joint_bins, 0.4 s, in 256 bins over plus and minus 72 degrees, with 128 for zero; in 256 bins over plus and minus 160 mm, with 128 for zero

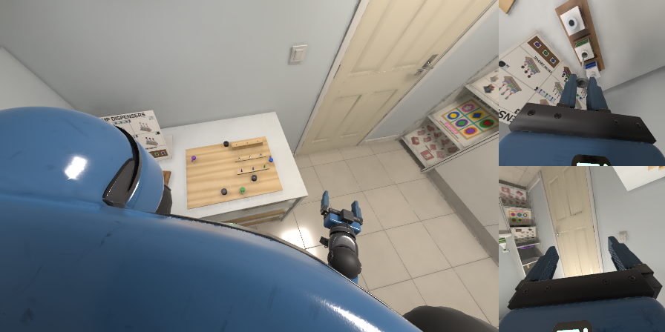R joints -3 -42 143 -1 -30 1, 391 -202 315, 94 4 -34, -4 100 0, 94. L joints 75 30 87 0 -107 5, 222 747 258, 4 17 -98, -98 18 -1, 22. Torso joints 800. Base. Camera 89 27 908, 44 19 -88, 40 -92 0

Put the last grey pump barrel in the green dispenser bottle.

127 128 128 127 128 129 255 129 127 123 128 134 127 0 128 128 128 128
